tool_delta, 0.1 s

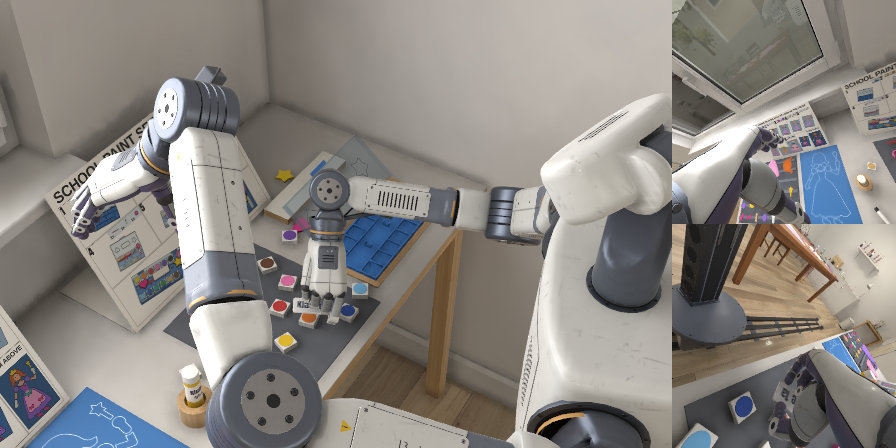R -23 1262 1094, -10 99 0, 3 0 -100, 16, tips 17 25 107, 17 67 108, 6 45 64, -10 43 56, -21 42 51. L -251 792 828, 0 100 0, 98 0 -21, 96, tips 15 12 123, 21 -106 124, 4 -106 125, -13 -107 122, -28 -104 102. Base. Camera 1310, -1 69 72, 100 1 0

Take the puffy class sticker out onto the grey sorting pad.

R493528504498498481485t501517493i503485492m500500500r500500500l500500501 L500500500 B500500500
